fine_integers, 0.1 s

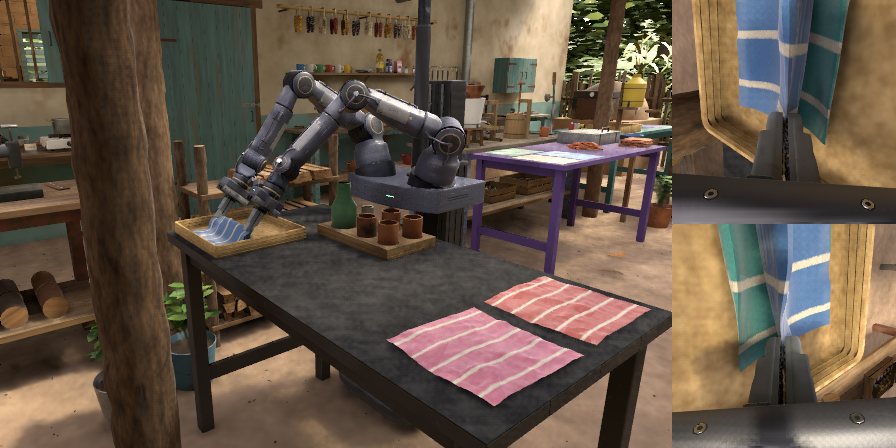R 674 -258 55, 64 0 -77, 77 0 64, 2. L 675 -51 55, 64 0 -77, -77 1 -64, 2. Base. Camera 1360 1258 480, -59 -76 -27, -79 62 -1
67446,-25754,5497,18165,18155,6606,200,67515,-5088,5497,-18096,18249,-6584,199,0,0,0

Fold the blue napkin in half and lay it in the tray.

66648,-25775,4524,18173,18150,6610,0,66807,-5131,4567,-18095,18245,-6585,0,-2,15,-1
